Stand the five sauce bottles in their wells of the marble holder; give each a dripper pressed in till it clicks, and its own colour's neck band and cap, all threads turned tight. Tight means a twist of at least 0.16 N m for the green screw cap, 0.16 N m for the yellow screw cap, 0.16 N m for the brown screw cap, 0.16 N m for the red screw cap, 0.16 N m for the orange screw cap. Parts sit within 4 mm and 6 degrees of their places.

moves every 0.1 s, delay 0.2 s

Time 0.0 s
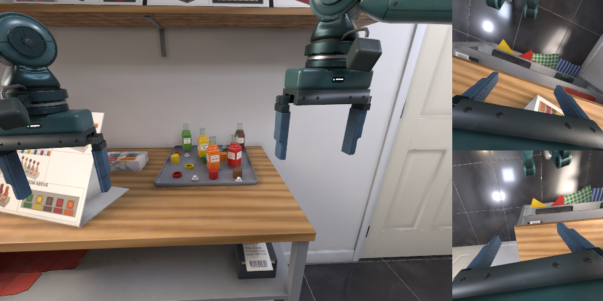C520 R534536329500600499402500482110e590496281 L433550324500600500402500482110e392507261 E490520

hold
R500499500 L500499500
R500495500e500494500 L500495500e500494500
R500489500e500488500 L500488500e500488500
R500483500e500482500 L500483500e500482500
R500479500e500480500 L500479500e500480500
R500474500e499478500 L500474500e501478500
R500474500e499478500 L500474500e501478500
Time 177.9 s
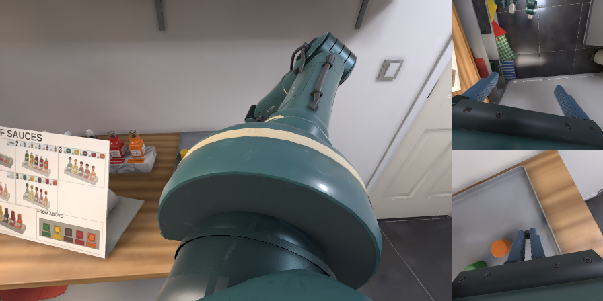C536 R524628427504587550600500491012e543529350 L382543208500600500475500403110e423500145 E424536

R454474493500491500500
R447480492500490500500
R445484492500490500500
R444487492500489500500
R444488491500489500500e491512509
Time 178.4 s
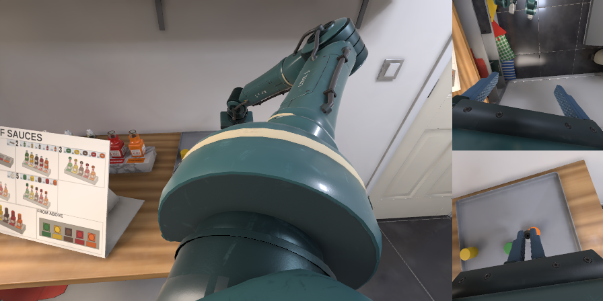C536 R504613424497586550600500507012e545523348 L382543208500600500475500403110e423500145 E424536

R444487491500490500500
R444487491500490501500
R444488491500490501500
R444488492500489500500
R444487492500490500500
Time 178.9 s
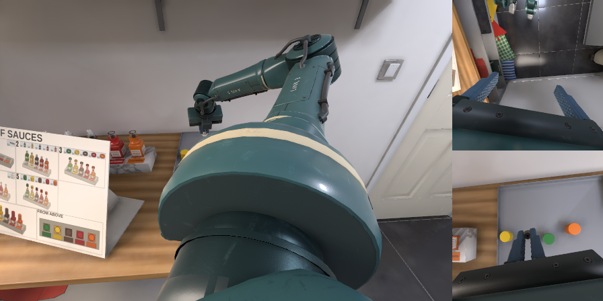C536 R475607419487587548597500526012e539529353 L382543208500600500475500403110e423500145 E424536

R444487491500490500500
R445487491500490500500
R445488491500490500500
R444488491500490501500
R445488491500490501500
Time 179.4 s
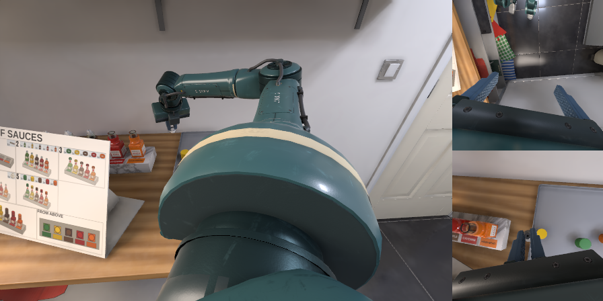C536 R445600415479587545590499543012e527541359 L382543208500600500475500403110e423500145 E424536

R445487491500490500500
R444488491501489500500
R445489491501489500500e451513496
R446491491500490500500
R452495492500491500500
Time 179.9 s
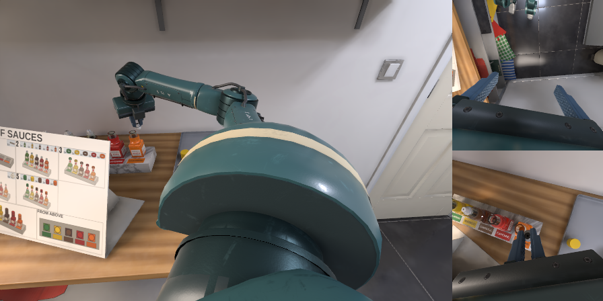C536 R416594410470587540580500560012e504556361 L382543208500600500475500403110e423500145 E424536

R461502493500493500500
R477509496501496501500
R490513498501498501500
R498511500
hold
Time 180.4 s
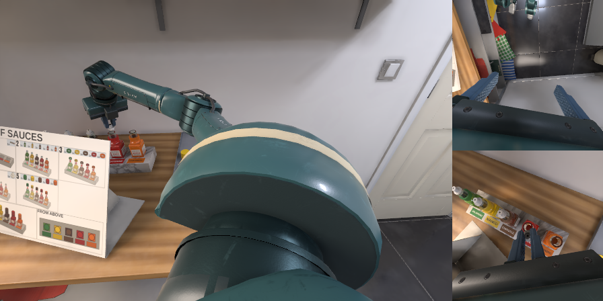C536 R397594407466587536572500569012e484559357 L382543208500600500475500403110e423500145 E424536

hold
hold
R496500506
R491502511
R491505509
R495508505
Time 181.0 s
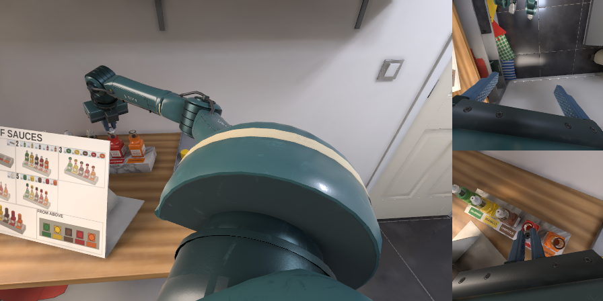C536 R396596408465586536572500569012e482560356 L382543208500600500475500403110e423500145 E424536

R498509502
R499509501
R500506500
hold
hold
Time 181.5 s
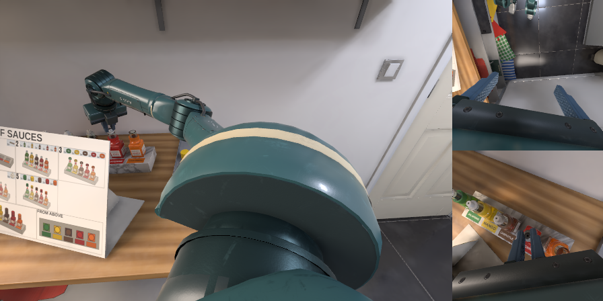C536 R393600410465586536572500570012e478560354 L382543208500600500475500403110e423500145 E424536

hold
R501506500
R501509500
R501512500
R501515500
R500515500
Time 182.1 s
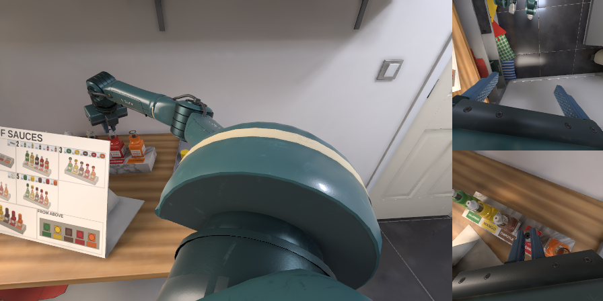C536 R393600411464586537572500570012e478561355 L382543208500600500475500403110e422500146 E424536

R500514500
R500510500
R500507500
R500504500
R500503500
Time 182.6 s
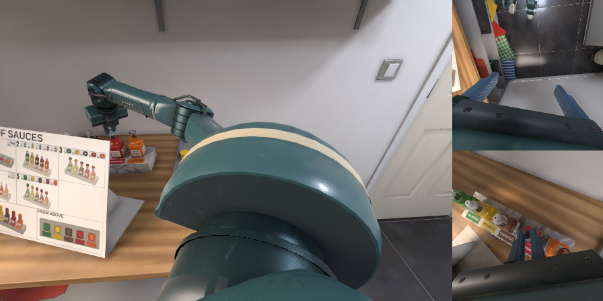C536 R393600411464585537572500570012e478561355 L382543208500600500475500403110e422500146 E424536

hold
R500502500
hold
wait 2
R500501500499500499516
hold
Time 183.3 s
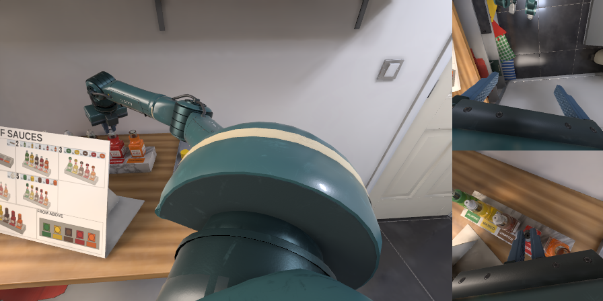C536 R393600410465586537572500570012e478561354 L382543208500600500475500403110e423500145 E424536

hold
hold
R501498500
R502489500500501500500
R504478499500502500500
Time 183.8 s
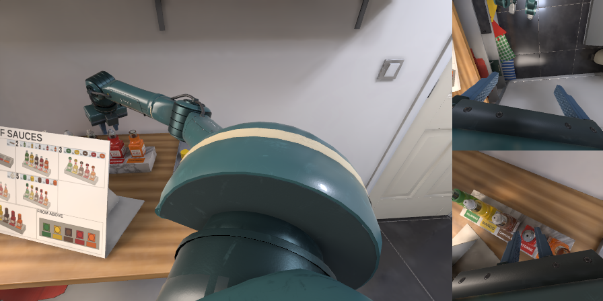C536 R393600410466587536572500570028e477560354 L382543208500600500475500403110e423500145 E424536

R513476496499503500500
R525481492499504500500
R539492489499506500500
R548500486498507500500
R553508484498508499500
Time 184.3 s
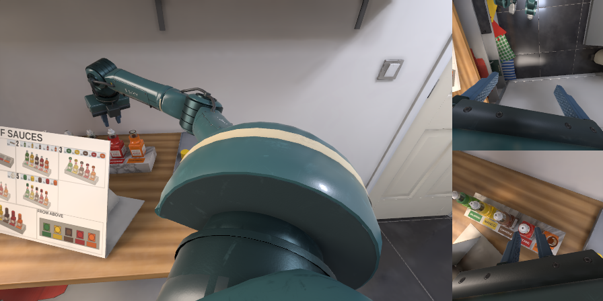C536 R401591408467587537575500566028e484558357 L382543208500600500475500403110e423500145 E424536

R553512483498508499500
R552513483498507499500
R552513484497507499500
R553514483497508499500
R553515483497508499500
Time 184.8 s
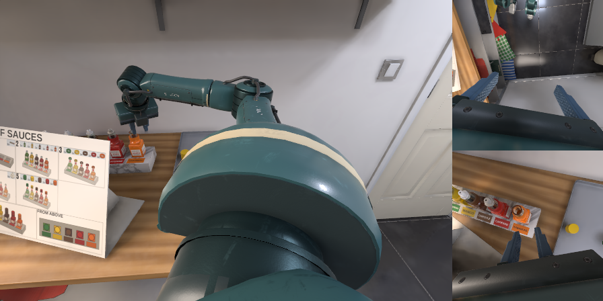C536 R428596400473588539583501555028e513552361 L382543208500600500475500403110e423500145 E424536

R553515483498507499500
R553514484498507499500e535467484
R553514484497508499500e532470482
R553514484497508499500
R553515483498507499500
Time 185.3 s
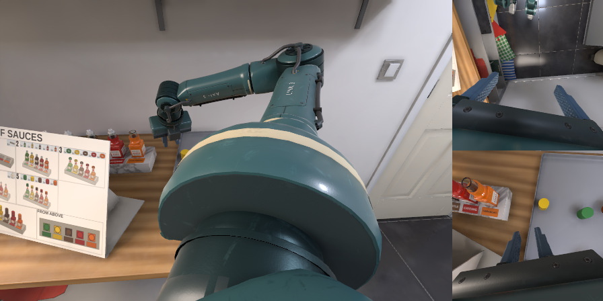C536 R455604391480590539590501543028e535533355 L382543208500600500475500403110e423500145 E424536

R552514483498507499500
R553514484498508499500
R553514484498508498500
R553514484498507498500
R553514483498507499500
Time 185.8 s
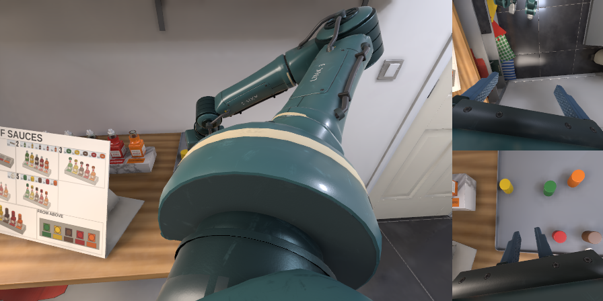C536 R483611382487592538596502529028e548519344 L382543208500600500475500403110e423500145 E424536

R553514483498508499500
R553515483498508499500
R552517484498507499500
R550520485498507499500
R540524487498507499500
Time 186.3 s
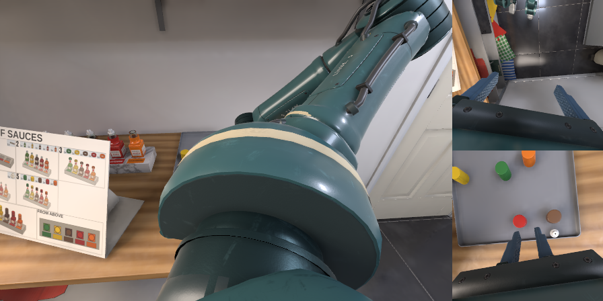C536 R510618374493593536599501516028e558512332 L382543208500600500475500403110e423500145 E424536

R529525491498506499500
R514517496
hold
hold
hold
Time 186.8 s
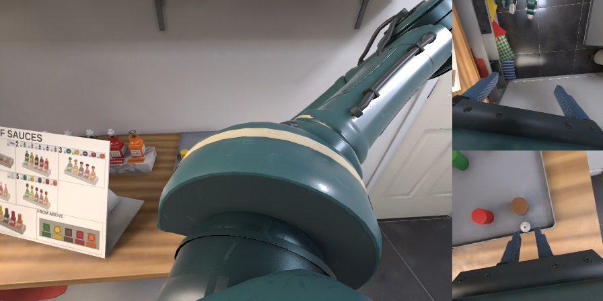C536 R525628369497594534600501507028e564516326 L382543208500600500475500403110e423500145 E424536

hold
R498502505500500500492
R496504510
R496506511
R497508509
R499510505
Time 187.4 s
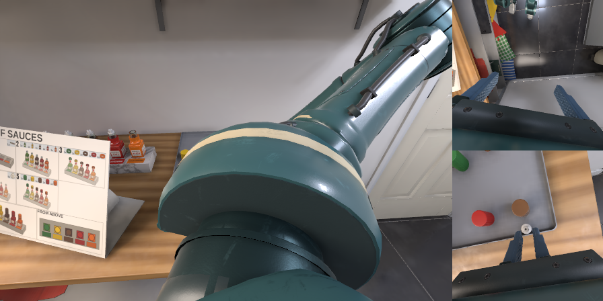C536 R525629371497594534600500507020e564517328 L382543208500600500475500403110e423500145 E424536

R499510502
R500507500
hold
hold
hold
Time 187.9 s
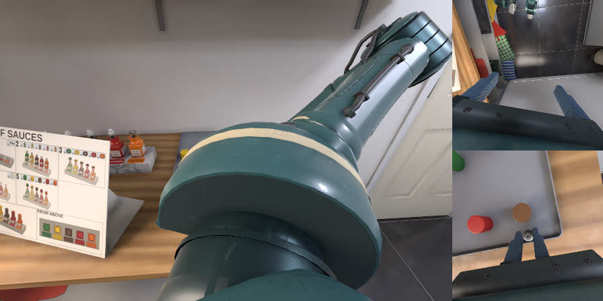C536 R524633373497594534600500507020e563521331 L382543208500600500475500403110e423500145 E424536

R500500500500500500488
hold
hold
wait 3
R499490500
R497480501
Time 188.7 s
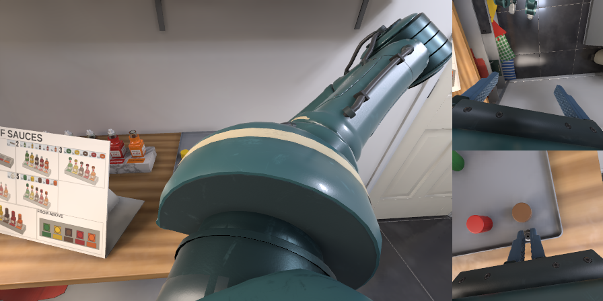C536 R524633373497594534600500507012e563521332 L382543208500600500475500403110e423500145 E424536

R489476503
R479478506500499500500
R465479511500498500500
R454480515500498500500
R448481516500498500500
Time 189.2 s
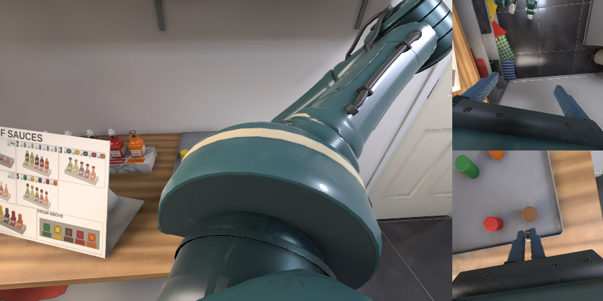C536 R520625374497594534600500508012e561515331 L382543208500600500475500403110e423500145 E424536

R447482517500498500500
R448483517500498500500
R448483517500498500500
R448483516500497501500
R447483516
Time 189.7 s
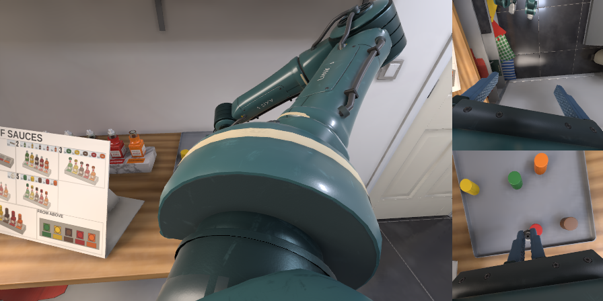C536 R494615383497594534599499512012e551518341 L382543208500600500475500403110e423500145 E424536

R447483517500498501500
R448483517500498500500
R449483517501498500500
R448483516501498500500
R449484516500497500500
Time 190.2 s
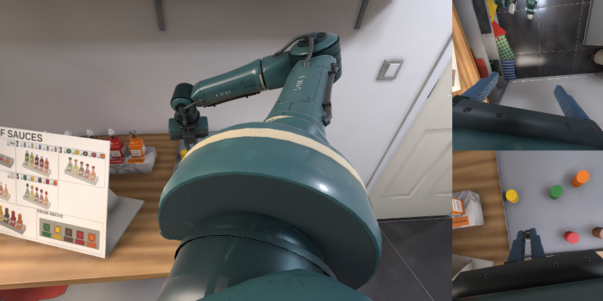C536 R467606391495594533599500516012e538530353 L382543208500600500475500403110e423500145 E424536

R448484516
R448484517501498501500
R448484517501498500500
R448485517501497500500e440524498
R448487516e437512494
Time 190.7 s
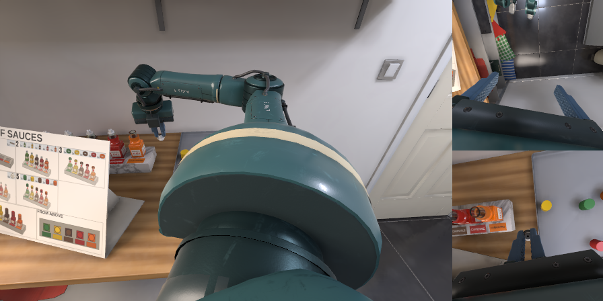C536 R440598400493594533598500520012e515550361 L382543208500600500475500403110e423500145 E424536

R454491515501498500500
R464498512501498500500
R478506508
R491512505
R499510503
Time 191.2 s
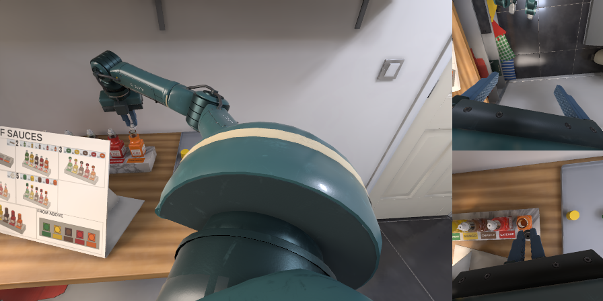C536 R416592407492594532597500524012e486557357 L382543208500600500475500403110e423500145 E424536

hold
hold
hold
R499500507
R498502513
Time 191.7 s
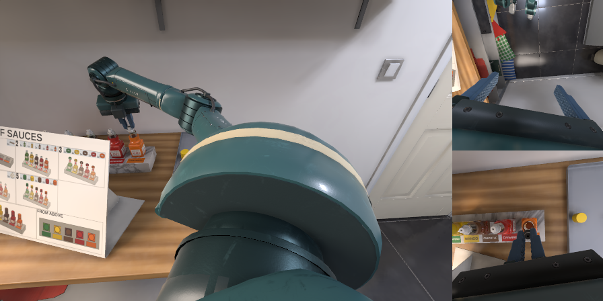C536 R413595408492594533597500524012e483558357 L382543208500600500475500403110e423500145 E424536

R498505511
R499508506
R500509502
R500509500
hold
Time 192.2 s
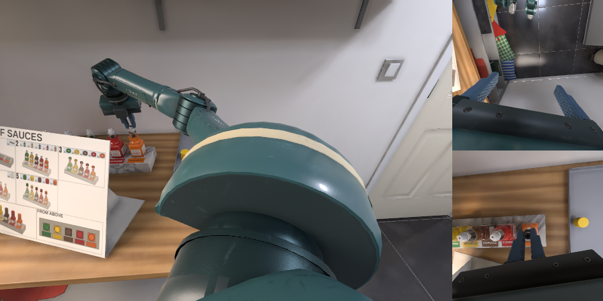C536 R413598412492594533597500524012e480557356 L382543208500600500475500403110e423500145 E424536

R500502500
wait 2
R500504500
R500507500
R500511500
R500513501
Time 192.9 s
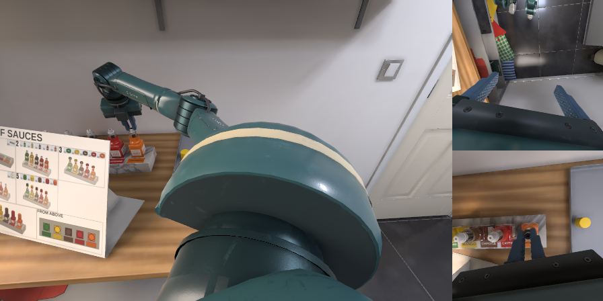C536 R412599412492594534597500524012e481558356 L382543208500600500475500403110e423500145 E424536

R500513501
hold
R500507501
R500503501
R500501501
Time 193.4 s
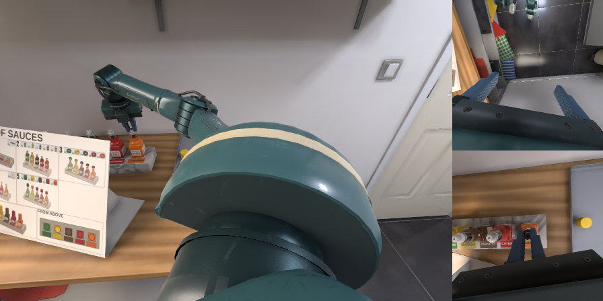C535 R412601413491594534597500524012e481559356 L382543208500600500475500403110e422500146 E424536

R500500501
R500499500
hold
hold
hold
R500499500500500500516
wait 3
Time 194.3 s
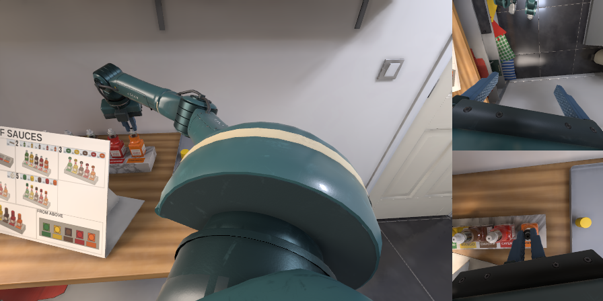C536 R413600412492594533597500524012e481559356 L382543208500600500475500403110e423500145 E424536

hold
hold
hold
hold
R500499500
R501493500
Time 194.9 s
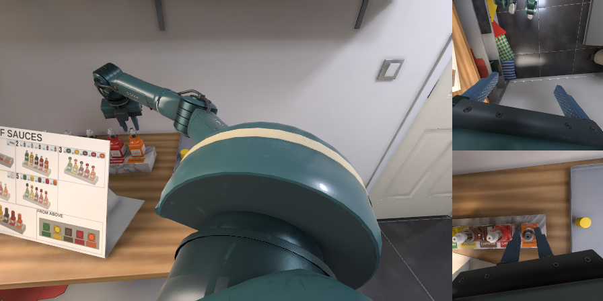C536 R412600412492594533597500524028e481559356 L382543208500600500475500403110e423500145 E424536

R504486501500500500518
R515487502500501500500
R526494503
R540501504500502500500
R549505505500502500500
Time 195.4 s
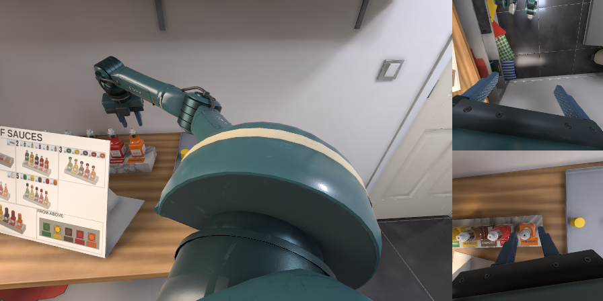C536 R416596413492594533597500523045e483557357 L382543208500600500475500403110e423500145 E424536

R554508506500503500500
R554509506500503500500
R554510505500503500500
R553510505500502500500
R553510505500502500500
